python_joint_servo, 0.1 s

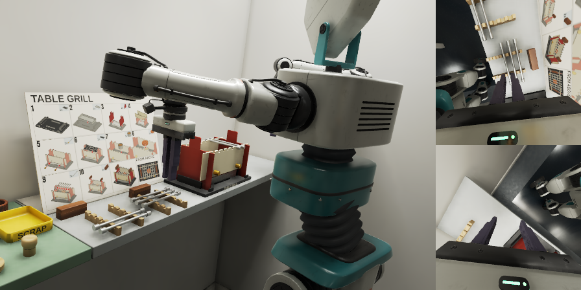R joints 114 51 -100 106 106 -94 8, 437 -239 184, 0 0 -100, -71 70 -1, 66. L joints 108 69 -108 126 95 -85 -24, 358 285 86, 0 0 -100, 99 17 0, 14. Torso joints 390. Base. Camera -436 818 397, 73 -65 -21, -64 -76 12
right.servo_j([1.986, 0.884, -1.753, 1.842, 1.853, -1.639, 0.147])
right.gripper.move(0.066)
left.servo_j([1.878, 1.201, -1.880, 2.200, 1.652, -1.488, -0.423])
left.gripper.move(0.014)
torso.move(0.390)
base.move(0.000, 0.000, 0.000)

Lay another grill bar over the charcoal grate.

right.servo_j([1.985, 0.885, -1.754, 1.841, 1.852, -1.639, 0.147])
left.servo_j([1.840, 1.267, -1.907, 2.218, 1.584, -1.462, -0.385])
base.move(0.000, 0.000, -0.001)
